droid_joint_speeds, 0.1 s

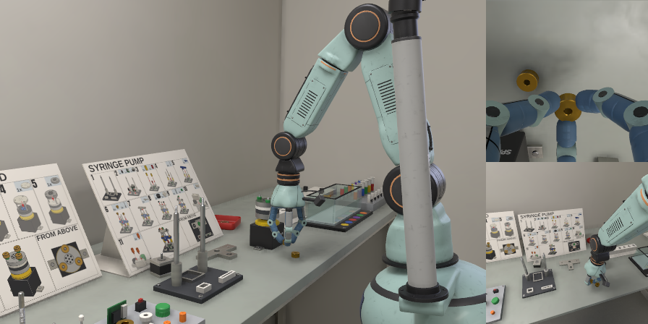R joints 0 5 138 0 30 -60, 298 -3 961, 0 0 -100, 50 86 0, 17, tips 0 -15 146, 15 8 146, -15 8 146. Torso joints 290. Base. Camera -259 1156 1340, 51 -85 -13, -86 -52 1

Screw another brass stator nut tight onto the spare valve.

[0.02, -0.34, -0.05, 0.05, 0.31, -0.33, 0.99, 0.000, 0.000, 0.000, 0.000, 0.000, 0.000, 0.000, 0.000, 0.000, 0.000, 0.000, 0.000, 0.00]
